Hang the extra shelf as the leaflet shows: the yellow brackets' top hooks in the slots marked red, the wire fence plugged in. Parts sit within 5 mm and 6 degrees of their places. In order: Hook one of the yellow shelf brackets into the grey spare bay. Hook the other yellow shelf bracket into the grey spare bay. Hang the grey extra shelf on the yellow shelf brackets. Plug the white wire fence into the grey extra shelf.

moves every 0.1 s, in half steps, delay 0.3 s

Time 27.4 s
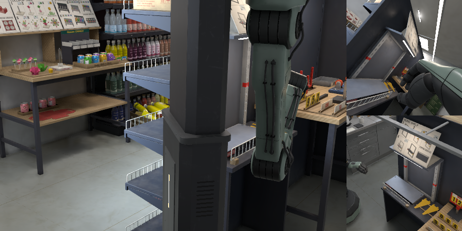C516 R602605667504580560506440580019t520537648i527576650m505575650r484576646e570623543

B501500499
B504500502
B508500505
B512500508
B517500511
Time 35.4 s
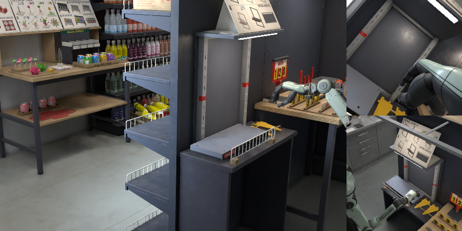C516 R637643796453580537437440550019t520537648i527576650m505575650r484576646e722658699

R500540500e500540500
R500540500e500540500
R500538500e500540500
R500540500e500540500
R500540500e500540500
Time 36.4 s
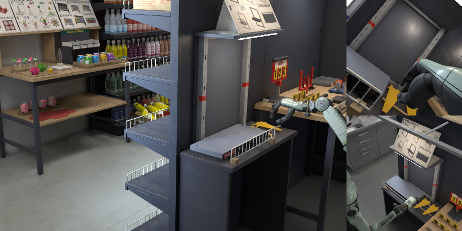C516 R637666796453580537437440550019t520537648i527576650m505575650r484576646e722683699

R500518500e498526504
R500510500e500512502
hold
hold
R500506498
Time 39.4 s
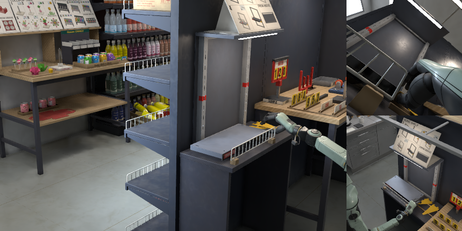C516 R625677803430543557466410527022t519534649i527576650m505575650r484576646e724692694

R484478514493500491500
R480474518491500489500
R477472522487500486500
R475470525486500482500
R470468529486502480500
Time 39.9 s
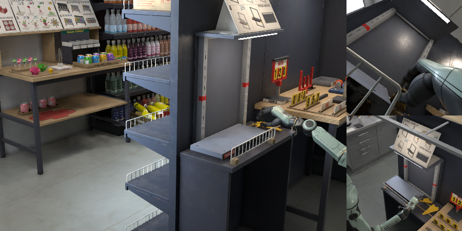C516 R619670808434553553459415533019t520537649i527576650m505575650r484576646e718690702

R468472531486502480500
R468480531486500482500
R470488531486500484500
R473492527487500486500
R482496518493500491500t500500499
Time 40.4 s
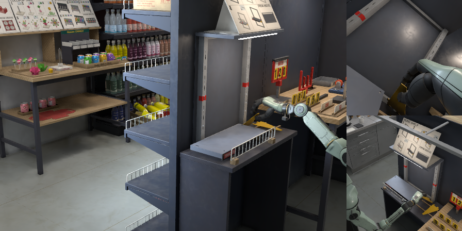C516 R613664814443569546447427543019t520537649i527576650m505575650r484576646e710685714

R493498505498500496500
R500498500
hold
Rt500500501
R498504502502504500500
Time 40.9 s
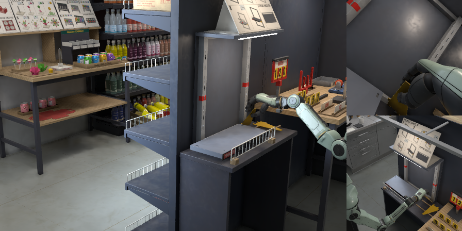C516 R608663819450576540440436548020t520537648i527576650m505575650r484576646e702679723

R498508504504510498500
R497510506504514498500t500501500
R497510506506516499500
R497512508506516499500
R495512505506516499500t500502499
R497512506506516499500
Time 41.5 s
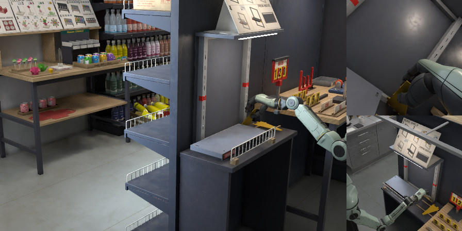C516 R608664821454576546444435551021t519536649i527576650m505575650r484576646e701680721

R497510506506516499500
R497510508506516499500
R495512507508514499500
R497512508506514497500
R497510506506514499500
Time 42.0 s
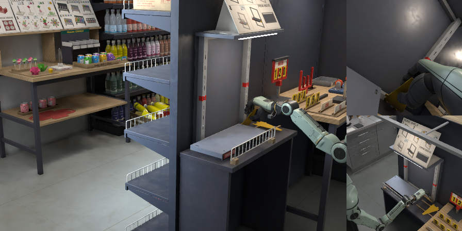C516 R607667823462574556451433555019t520537648i527576650m505575650r484576646e700680718

R498506504504510498500t500501500
hold
R500498500502502500500
hold
hold
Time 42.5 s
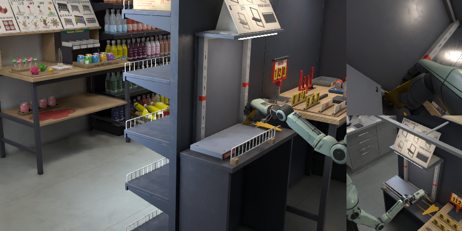C516 R607670825470571564456430557019t520537648i527576650m505575650r484576646e698680716

R500500500t500501500i500499500r500499500
Rt500500501i500496500m500496500r500496500
R500502498t500499500i500494500m500495500r500495500
Ri500494500m500495500r500495500
R502502498i500494500m500495500r500495500
R502502498t500502500i500494500m500495500r500495500
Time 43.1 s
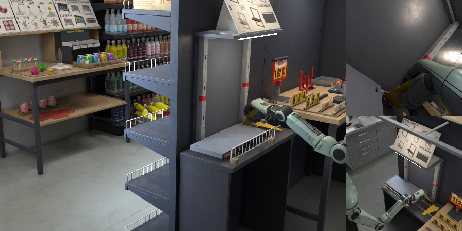C516 R607670825470570565457430557019t519536649i527575650m505575650r484575646e698680716

R502502498t500502500i500494500m500495500r500495500
Ri500495500m500495500r500495500
R500502498t500505499i500497499m500499500r500494500
R502502498t501515496i500494497m500498498r500495500
Rt503525492i499489494m500496497
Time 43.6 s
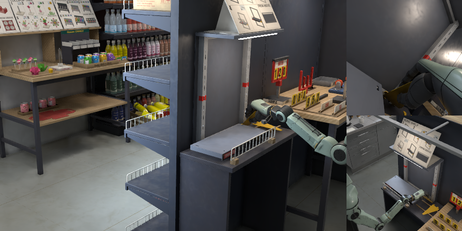C516 R607671824470570565457430557011t519535649i527564651m505566650r484566646e698681715

R500500500t504530488i499486493m501493496
Rt503524490i499486493
Rt503524490i499483493m500494497r501495497
hold
Rt503524490m500493497
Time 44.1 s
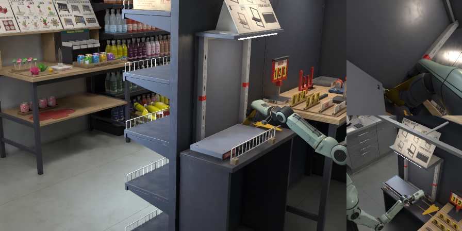C516 R608671824470570565457430557000t520545647i527561648m505562648r484561646e699681715

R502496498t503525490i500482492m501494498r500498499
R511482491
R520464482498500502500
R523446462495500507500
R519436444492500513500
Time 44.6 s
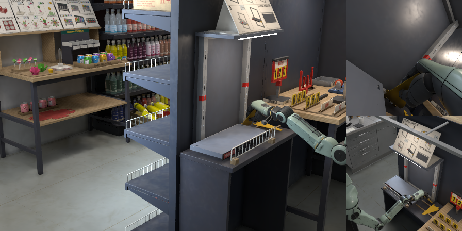C516 R608671824470570565457430557000t520545647i526560649m505561648r484559644e699681715

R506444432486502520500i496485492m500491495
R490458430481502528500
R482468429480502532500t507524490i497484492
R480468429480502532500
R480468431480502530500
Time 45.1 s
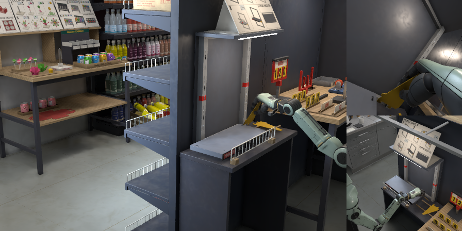C516 R612658812463571560464430562000t517545647i529559649m505564650r484558644e701683711

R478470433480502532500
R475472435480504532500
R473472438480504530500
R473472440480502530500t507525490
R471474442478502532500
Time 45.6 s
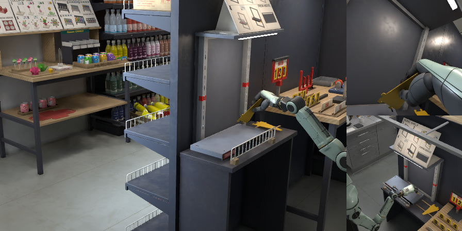C516 R605649792443567548487435575000t518545647i530559649m505563649r484557644e700685704

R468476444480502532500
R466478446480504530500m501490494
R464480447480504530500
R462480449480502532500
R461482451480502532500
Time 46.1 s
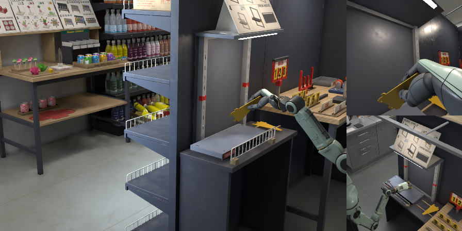C516 R597642775426556538507450586000t518545647i530559649m505563649r484557644e697685699

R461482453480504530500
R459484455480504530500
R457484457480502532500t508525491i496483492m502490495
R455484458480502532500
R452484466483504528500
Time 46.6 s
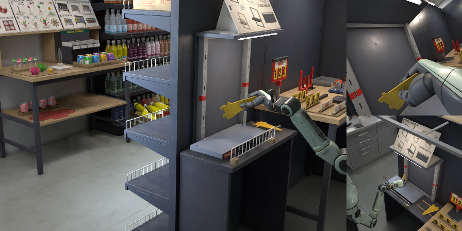C516 R584635760413537532523474594000t518545647i530559649m504562649r484557644e690683694

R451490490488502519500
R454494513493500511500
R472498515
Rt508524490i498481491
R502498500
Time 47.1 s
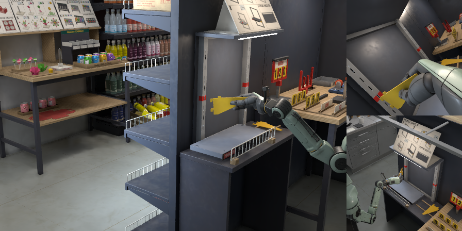C516 R572631752407520530529493595000t519545647i528560649m505562649r484557644e683680692

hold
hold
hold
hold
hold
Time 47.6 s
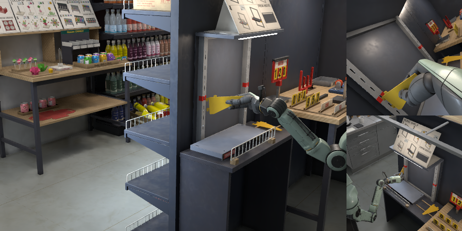C516 R569631754406519529529495596000t519545648i524560649m505561648r484557644e681678693

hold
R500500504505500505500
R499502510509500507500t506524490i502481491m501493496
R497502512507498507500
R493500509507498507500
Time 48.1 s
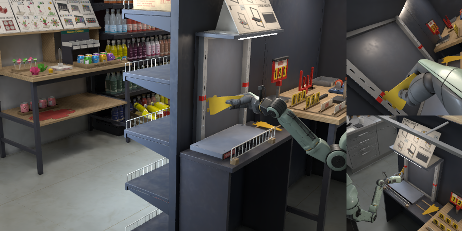C516 R569631754406518530529495596000t520545648i524560650m505560648r484557644e681679693

R493500505
R492500501
R492498501500500502500
R494498501
R494500499500502502500
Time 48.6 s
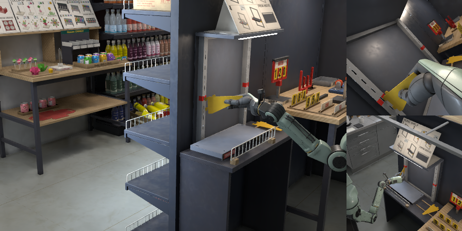C516 R567632757405512530528490595000t520545648i523560649m506560648r484557644e683679693

R490502497
R491504495498502504500
R489504495498504504500t505524490m500494497
R489506495498504504500
R489504493498504504500
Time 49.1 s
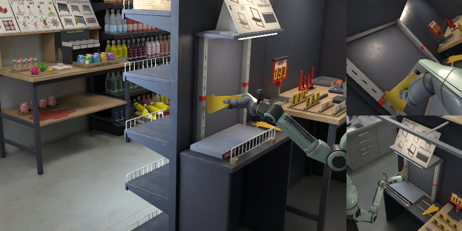C516 R566631757405511530529491595000t520545647i523560649m506560648r484557644e682679693

R489504495498504504500i503480490
R489504495497504506500
R489506495498506504500
R489504493498506504500
R487502490500510502500
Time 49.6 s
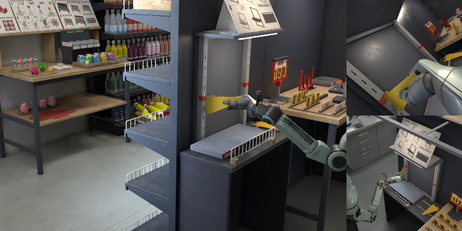C516 R566632755406508534533494594000t519545647i524560649m506560648r484557644e681679692

R486500486502516500500
R484498484502518500500
R484498484500518498500t504524490m500494497
R486498484500520498500
R484498484502520498500
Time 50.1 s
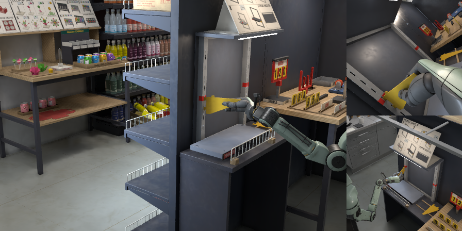C516 R565633753409506542542495591000t520545647i525560649m506560648r484557644e678677689

R484498486502518500500
R483498488500518500500
R483498488498520500500
R483498488500520500500
R483500488500518500500t503524490i501480490m500495497
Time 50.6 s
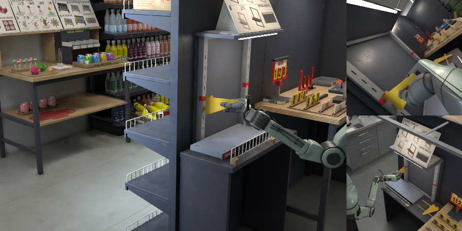C516 R562633749418506557557494582000t520545647i525560649m505560648r484557644e670671685

R485500488500514500500
R491504495500508500500
R496510502
R500514502
R500516502t501523491m501495498
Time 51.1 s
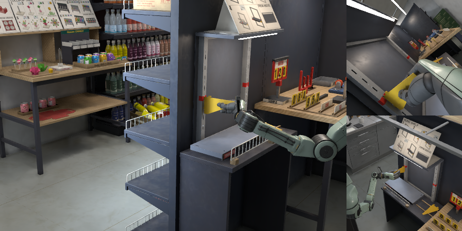C516 R558633746429506570570494571000t520545647i526560649m505560648r484557644e660663682

hold
hold
hold
hold
hold
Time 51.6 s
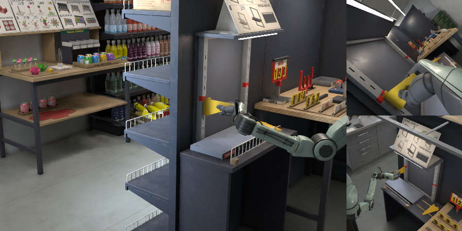C516 R558636746430506571570494571000t520545647i526560649m505560648r484557644e659662682

R498504502t500512496i500490496m500497499
R498506502t499500500i500499500m500499500
Rt500499500i500501500m500501500r500501500
R500504500
R502502498t500500499i500501499m500501499r500502500
R509500493t500499500m500502500r500502500
R529500477t500496500i500505500m500505500r500506500
R549500459t499490501i500512500m500512501r500513501
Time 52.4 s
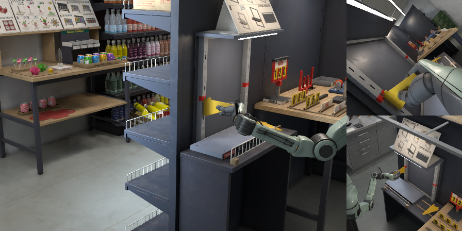C516 R558637746430506571570494571000t521542648i527562650m505562649r484558644e660662682

R567502445t499488501i500516501m500514501r500518501
R579502445498502498500t499488501i500516501m500515501r500513501
R581508475495506491500t500489500i500514501m500514501r500515501
R581512517490510483500t500489500i501512500m500513501r500513501
R572516555485514476500t500488500i501511500m500512500r500513501
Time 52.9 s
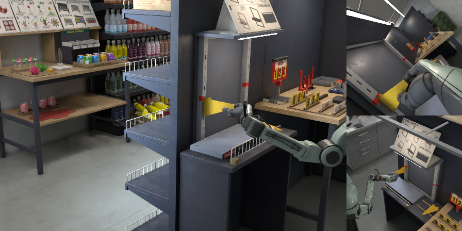C516 R568637738429506571570494571019t520534648i527573649m505572649r484571644e667670678

R562518576483516472500t500488500i500511500m500511500r500513500
R557520583481516472500t500488500i500511500m500511500r500513500
R554520585479514473500t500488500i500511500m500511500r500513500
R552520587479512475500t500491500i500510500m500510500r500510500
R552522587478512477500
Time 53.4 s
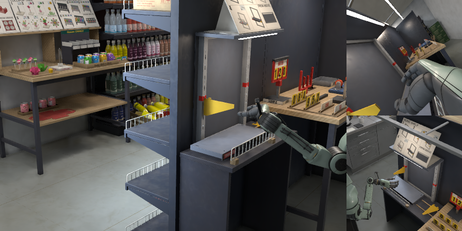C516 R589641744439526575575488565057t519517649i527592650m505593650r484591646e677676681

R552522587478512477500t500499500
R550524588478510477500t500501500
R546526590478508479500t500502500
R544528590476508481500
R544528592476508483500
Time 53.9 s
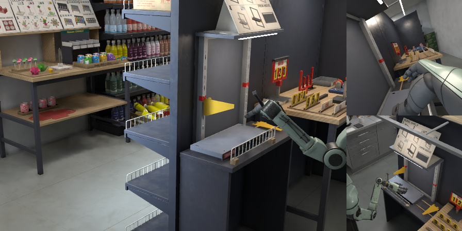C516 R604649768456553572578483560082t519504649i527606650m505606650r484606646e676675692

R542528591476508483500
R539530593476506485500
R537532593475506487500
R537532595477504487500
R535532595477504489500
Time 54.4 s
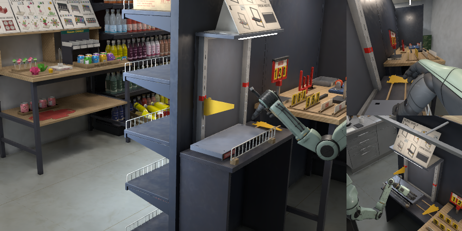C516 R618659795474577559580483558080t519506649i527606650m505606650r484606645e675670711

R533534596475504491500
R531536596475502493500
R531536594476502495500
R531534592476502495500
R525526575480500496500
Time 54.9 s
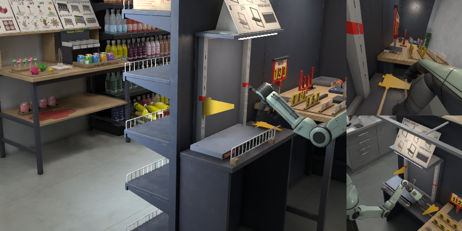C516 R627668818484590541580487558080t519506649i527606650m505606650r484606645e674661726

R518520554488500499500
R509510529494500499500
hold
hold
hold
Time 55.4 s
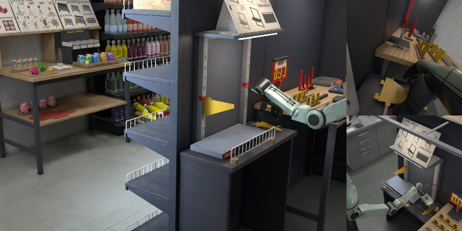C516 R635677840489597522581496559080t519506649i527606650m505606650r484606645e675646745

hold
R498524500502500500500
R498544502
R500546500
R500534500
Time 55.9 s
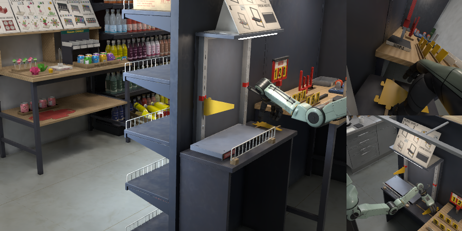C516 R635677840489597522581496559080t519506649i527606650m505606650r484606645e675646745

R500520500
hold
hold
hold
Rt500503500i500497500m500496500r500497500
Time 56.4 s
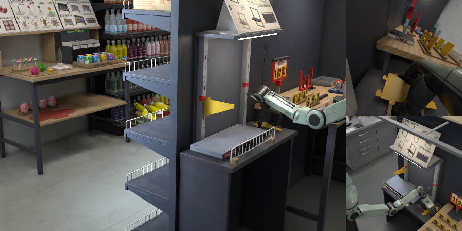C516 R635687841489597522581496559080t519506649i527606650m505606650r484606645e676648743

Rt500505500i500496500m500495500r500495500
Ri500496500m500495500
Rt500505500i500496500m500495500r500495500
Rt500504500i500496500m500495500r500495500
Rt500499500i500496500m500495500r500495500
Ri500495500m500495500r500495500
Ri500495500m500495500r500495500
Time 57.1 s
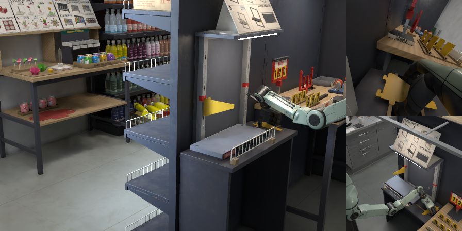C516 R635687841489597522581496559071t519510649i527601650m505600650r484601645e676648743

Ri500501500m500495500r500495500
Rm500495500r500495500
Rm500499500r500495500
Rt501505500i500496500r500497500
Rt501509500i500493500m500499500
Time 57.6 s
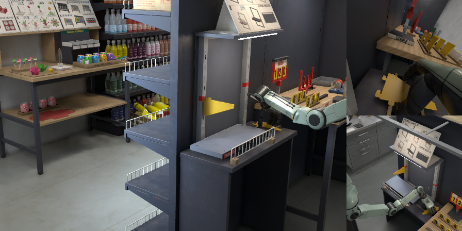C516 R635687841489597522581495559065t519510649i527596650m505593650r484593646e676648743

Rt501509500
R493500491t501509499i500494499m500496499r500498500
R481500476500498502500m500495499r500497500
R470500462500496500500t500508500
R467500458500494500500
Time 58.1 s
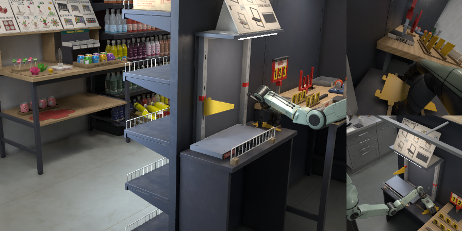C516 R635687841489597522581495559062t519512649i527595650m505592650r484589646e676648743

R468500462500494500500
R472500464500496500500
R479500473
R489500487500498502500
hold
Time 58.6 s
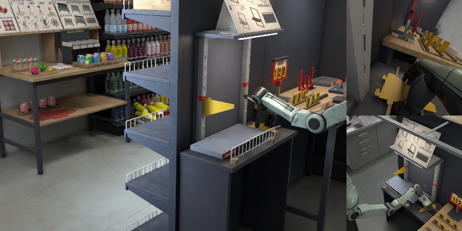C516 R628687832488597522578495562060t520513649i527594650m505591650r484587646e673652738

hold
R500502500
hold
R500500500t500504500i500498500m500498500
Rt500499500i500499500m500499500
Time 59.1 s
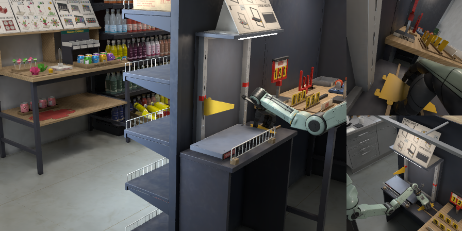C516 R625687828487597522577496563060t519513649i527594650m505590650r484586645e673653736

R500492500i500501500m500501500r500501500
R500484500t500499500
R500470500i500502500m500502500r500502500
R500458500t500499500i500503500m500503500r500503500
R500462500t500496500i500506500m500509500r500510500
R500482500t500497500m500509500r500512500
Rt500499500r500511500
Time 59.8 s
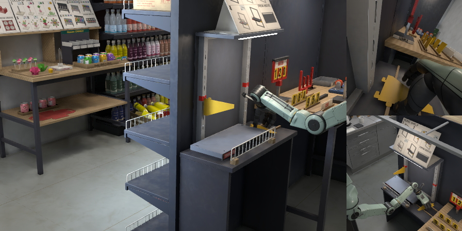C516 R625680828487597522577496563064t519511649i527596650m505593650r484588646e672651737

Rt500502500
hold
R504498498498494500500t500504500i500496501m500496500r500495500
R509498495494482501500t500506500i500492501m500492500r500491500
R513498491492472501500t500509500i500489500m500489500r500488500
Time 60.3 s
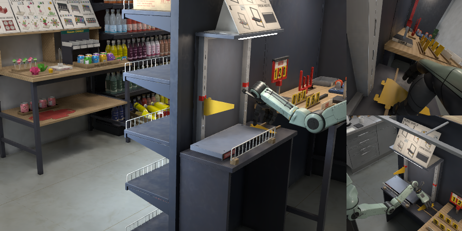C516 R625678828487597522577496563072t519510649i527601650m505601650r484602646e671650737

R515498490490468503500t500511500i500489500m500489500r500489500
R515498490490466503500t500510500i500489500m500489500r500489500
R515498492490464503500t500510500i500489500m500489500r500489500
R513498489492464503500t500510500i500493500m500489500r500493500
R516496488496464504500t500511500i500493500m500494500r500495500
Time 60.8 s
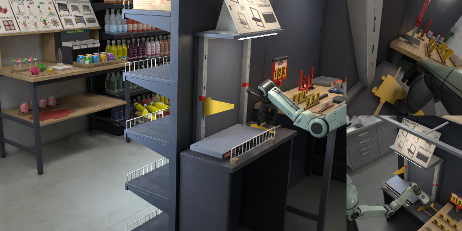C516 R627678826482598512562502578049t520520649i527588650m505589650r484588646e676656736

R516494486497464506500t500502499i500496499m500498499r500496500
R516496486499464506500t501511497i500490498m501495498
R516496486502464504500t500502500i500498500m500498500
R516496486504464504500t500502500i500499500m501500500
R516496484505466505500t500509498i500496498m500498499
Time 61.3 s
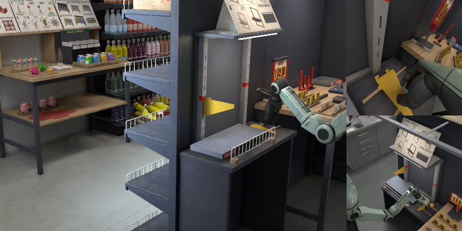C516 R631677822477597500531507595026t520532649i527577650m505578650r484577646e685663736

R518496484507466505500t499500500i500502500m500501500
R518498484509466505500t500503500i500499500m500499500
R518498484511466505500t500505499i500498500m500498500
R516496482513466506500t500499500i500501500m500501500
R516496482515468506500t500496501i500503501m500501501
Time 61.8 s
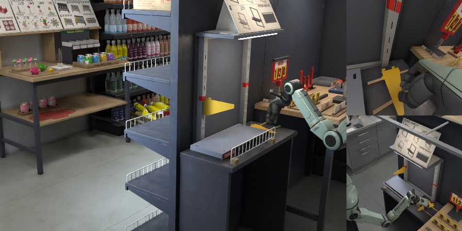C516 R635676818474597497498502600015t520540647i527573649m505575649r484576646e695671733

R518498482517470506500
R518498480519470506500
R518498480521472507500
R518498480523474507500
R518498480526474505500
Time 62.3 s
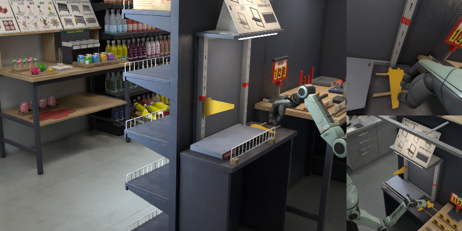C516 R640675813469595503467486594019t520537648i527575650m505576650r484576646e705678727

R519498478526476505500
R521500478526478505500
R519500478530480505500
R519498478532482506500
R519498478530484505500
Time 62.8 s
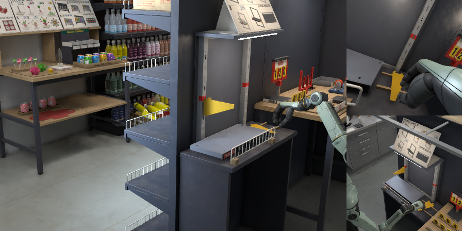C516 R645674807462590519446461575020t520537649i527575650m505576650r484576646e717686715

R518500482528486505500
R514500486522488505500
R509500491514492504500
hold
hold
